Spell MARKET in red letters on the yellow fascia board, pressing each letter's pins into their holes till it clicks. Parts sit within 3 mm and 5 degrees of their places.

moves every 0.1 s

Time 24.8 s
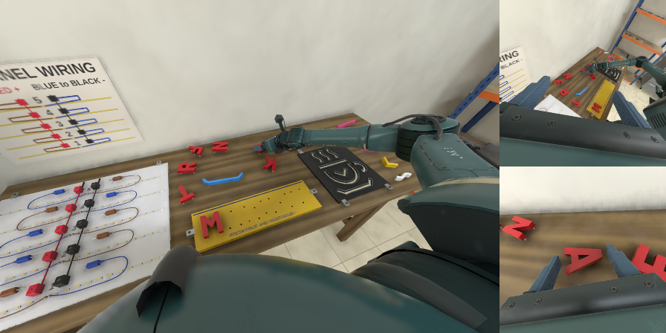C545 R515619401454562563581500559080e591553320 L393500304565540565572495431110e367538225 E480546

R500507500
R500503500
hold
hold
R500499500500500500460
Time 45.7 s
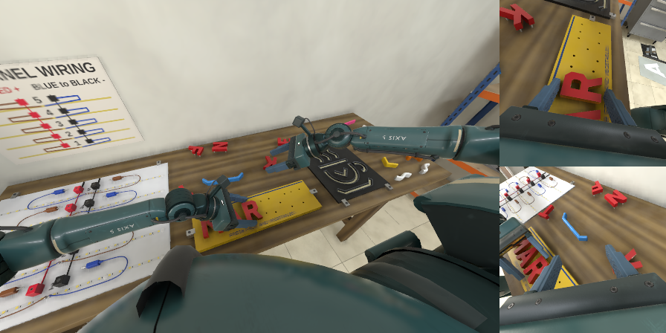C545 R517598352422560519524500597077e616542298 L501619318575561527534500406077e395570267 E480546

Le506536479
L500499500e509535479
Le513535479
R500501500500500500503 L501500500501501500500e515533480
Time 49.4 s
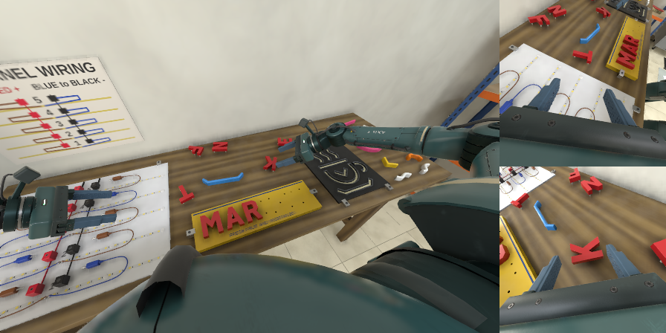C545 R527612371422561517522500598080e609548306 L409598310564560548560500420077e370561209 E480546

R487514506
R493515504
R497514502
R499513500
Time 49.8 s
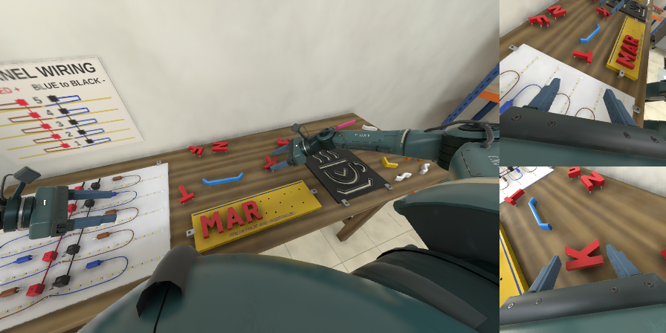C545 R523618373422560516520500598080e605551310 L408598310564560548560500420077e370561209 E480546

R500508499
hold
hold
hold
hold
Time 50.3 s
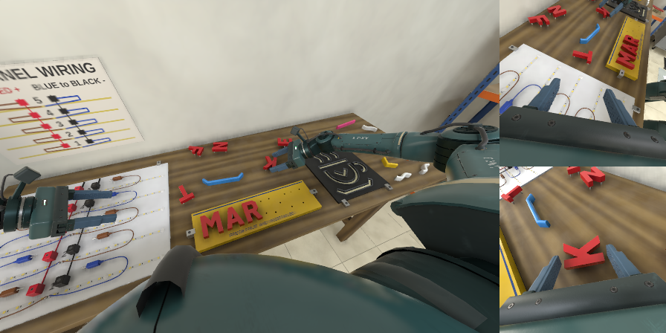C545 R523620373422560516520500598080e604552310 L408598310564560548560500420077e370561209 E480546

R500500500500500500460
R500500500500500500460
R500500500500500500460
R500500500500500500460
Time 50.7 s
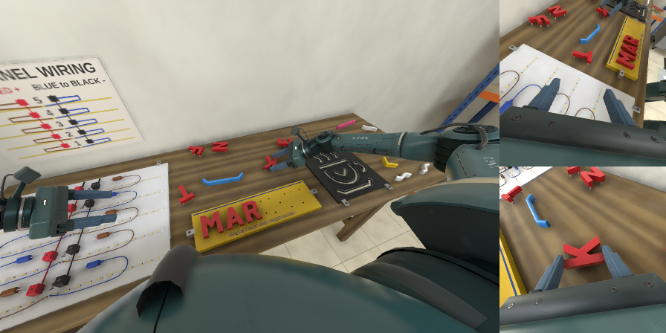C545 R523620373422560516520500598066e604552310 L408598310564560548560500420077e370561209 E480546

R500500500500500500490
R500500500500500500490
R500500500500500500490
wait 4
R500491500
R500482500
R500475500
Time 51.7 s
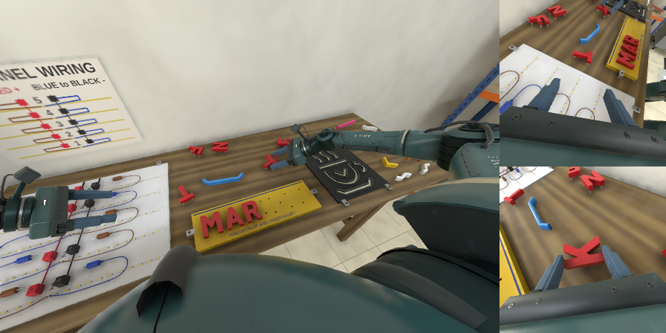C545 R523617373422560516521500598066e605550309 L408598310564560548560500420077e370561209 E480546

R500474500
R500475501
R499480501
R500489500
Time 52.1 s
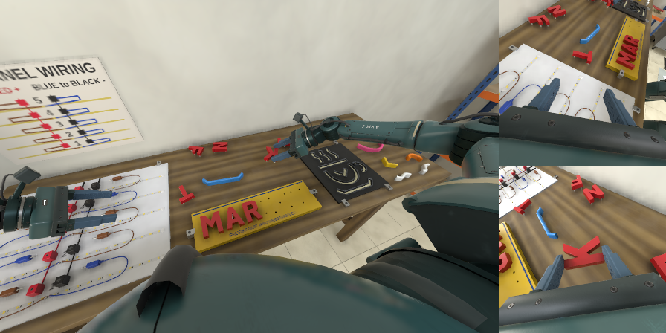C545 R523607373422560516520500598066e607546308 L408598310564560548560500420077e370561209 E480546

hold
hold
hold
hold
B499502499
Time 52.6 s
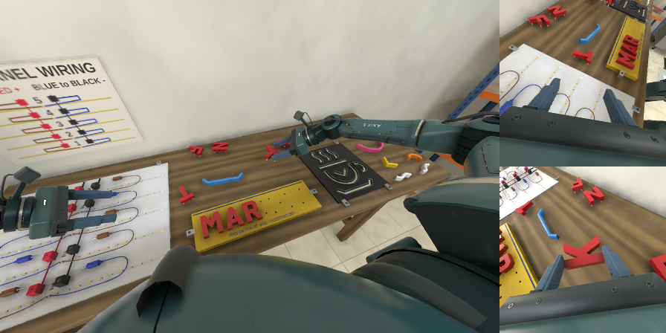C545 R523606373422560516520500598066e608546308 L408598310564560548560500420077e370561209 E480546

B498504498
B498508496
B497511494
B496514492
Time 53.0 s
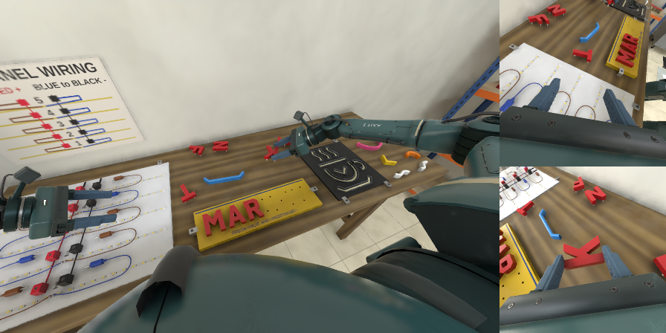C545 R523606373422560516520500598066e608546308 L408598310564560548560500420077e371561209 E480546

B495517491
B494521490
B493523489
B493526487
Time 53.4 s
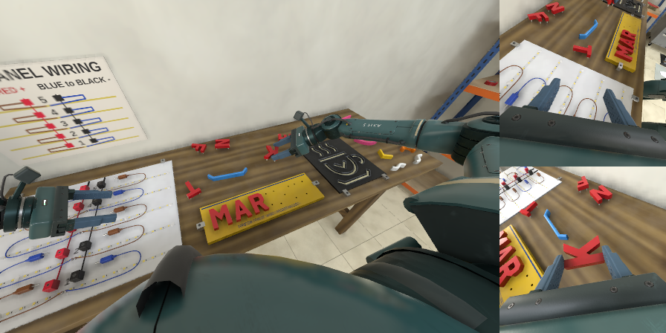C545 R523606373422560516520500598066e609546309 L409598310564560548560500420077e371561209 E480546

B493528485
B492530484
B491532483
B490535482
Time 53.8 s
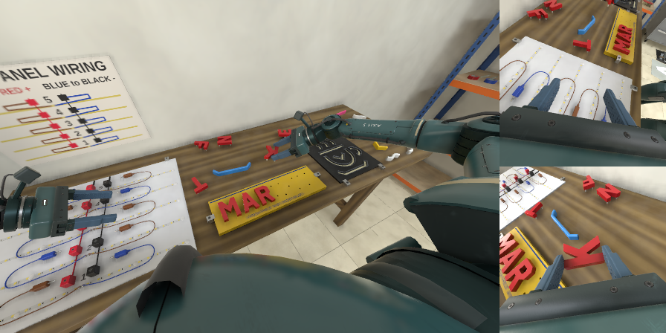C545 R523606373422560516520500598066e609546310 L408598310564560548560500420077e372561209 E480546

B490536482
B490537481
B490539480
B490540479
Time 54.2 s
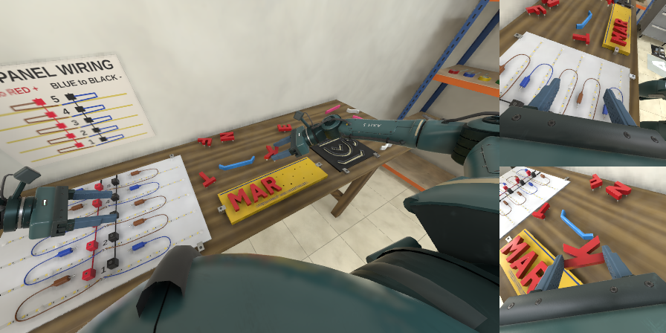C545 R523606373422560516520500598066e609546310 L408598310564560548560500420077e372561209 E480546

B489540479
B489540479
B489540479
B489540480
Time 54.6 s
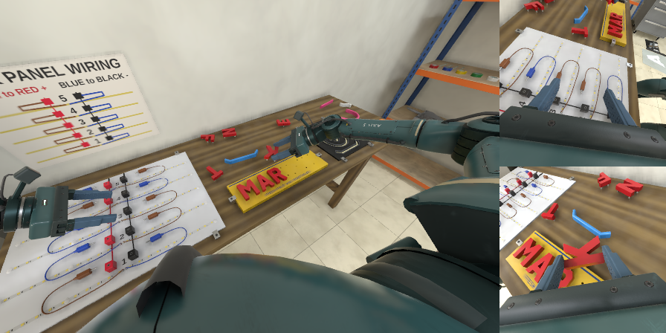C545 R523606373422560516520500598066e609546310 L409598310564560548560500420077e372561209 E480546

B489539480
B490539480
B490538480
B490536481
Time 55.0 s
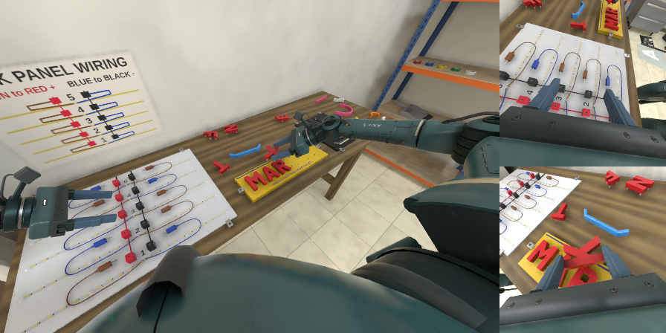C545 R523606373422560516520500598066e609546310 L409598310564560548560500420077e372561209 E480546

B490535482
B491533483
B492531484
B492530485
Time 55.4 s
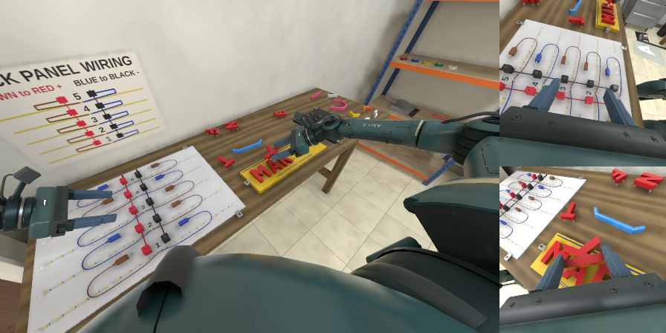C545 R523606373422560516520500598066e609546309 L409598310564560548560500420077e371561209 E480546

B492527486
B493524488
B494521489
B495519490
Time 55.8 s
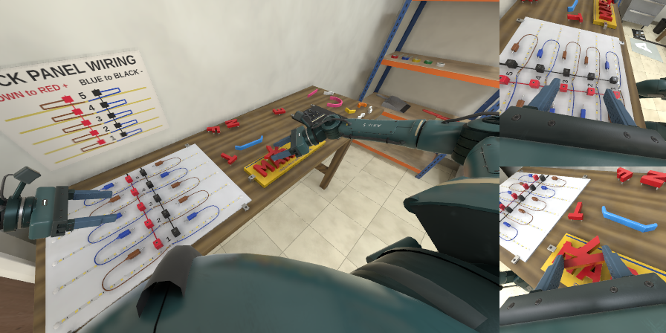C545 R523606373422560516520500598066e608546309 L409598310564560548560500420077e371561209 E480546

B496516491
B497513494
B497509496
B498506497
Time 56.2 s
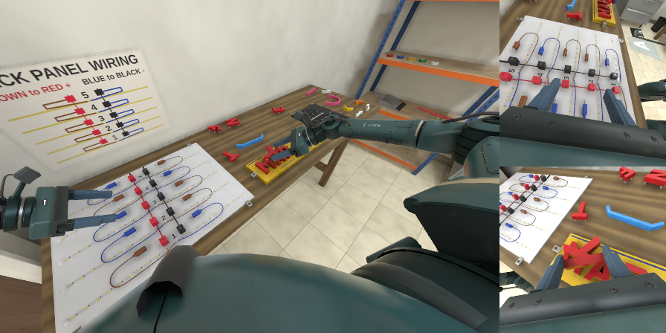C545 R523606373422560516520500598066e608546308 L409598310564560548560500420077e370561209 E480546

hold
hold
hold
hold
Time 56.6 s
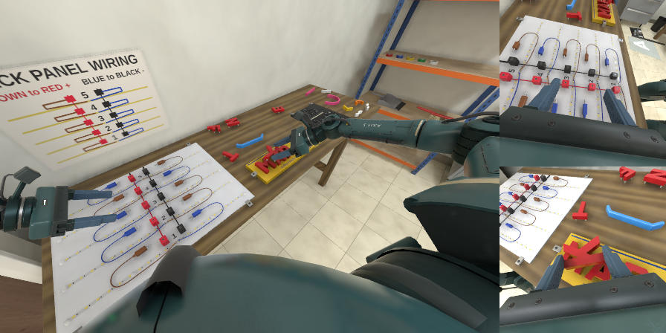C545 R523606373422560516520500598066e608546308 L408598310564560548560500420077e370561209 E480546

hold
R501499503500505501500
R503499506500511501500
R505498508501516502500
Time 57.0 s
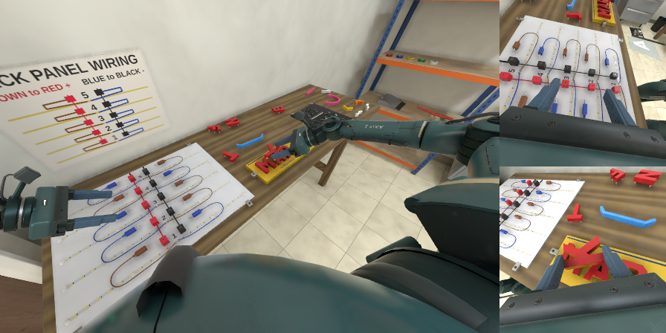C545 R524605375423559524530500595066e609546307 L408598310564560548560500420077e370561209 E480546

R505497509501518503500
R506497510501519503500
R506497510502519503500
R505497508502515503500
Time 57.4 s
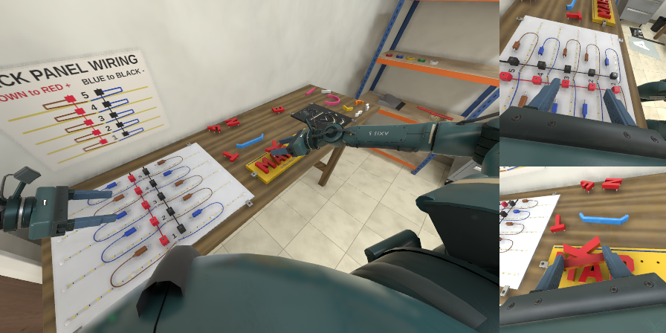C545 R526604379430555546555500583066e611543304 L408598310564560548560500420077e370561209 E480546

R503498505501510502500
R502498504501508502500
R499498503501507502500
R502497504501508502500e488470511
